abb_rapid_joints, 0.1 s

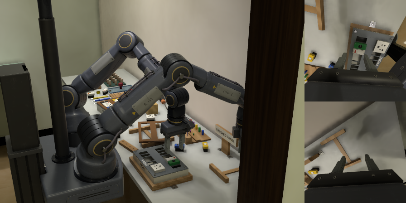R joints -4 51 -19 65 -6 63 18, 601 -286 872, 0 0 -100, -40 -92 0, 60. L joints -32 59 21 86 -39 64 -12, 392 -117 869, -1 9 -100, -99 -10 0, 54. Torso joints 485. Base. Camera -200 -1285 1576, 37 86 -36, 92 -40 -2
T_ROB_R: MoveAbsJ [-3.6,51.3,-18.8,64.7,-5.8,62.7,18.1], vmax, fine, tool0;
T_ROB_R: g_MoveTo 60.0;
T_ROB_L: MoveAbsJ [-31.9,59.0,20.7,85.6,-39.0,64.3,-12.2], vmax, fine, tool0;
T_ROB_L: g_MoveTo 54.0;
Set_torso [485.0];
Set_base [0.0,0.0,0.0];

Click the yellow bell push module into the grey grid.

T_ROB_R: MoveAbsJ [-5.8,51.0,-18.9,65.3,-5.9,63.2,20.0], vmax, fine, tool0;
T_ROB_L: MoveAbsJ [-25.8,53.0,19.2,88.8,-37.3,63.6,-12.1], vmax, fine, tool0;
T_ROB_L: g_MoveTo 60.0;
Set_base [-0.1,0.2,0.0];
